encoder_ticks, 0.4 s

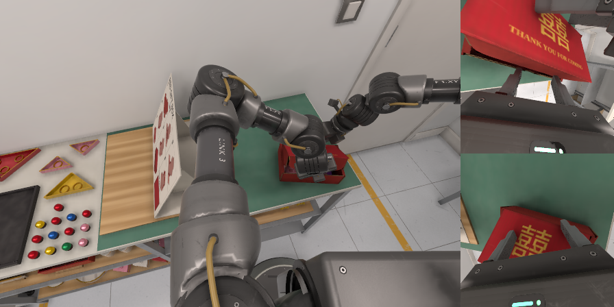R joints 88 16 -113 86 -44 1 -39, 572 -38 96, 11 37 -92, 35 -88 -31, 90. L joints 87 9 -116 112 -44 -33 11, 454 -26 97, 29 -39 -87, 8 -90 43, 60. Torso joints 815. Base. Camera 101 247 766, 54 3 -84, 0 -100 -3
3049,2225,762,3026,1549,2055,1606,90,3042,2146,725,3326,1551,1676,2174,60,815,0,0,2048

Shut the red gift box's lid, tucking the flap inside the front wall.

3057,2179,728,3015,1528,2027,1643,90,3021,2078,722,3318,1447,1595,2417,60,816,0,0,2048
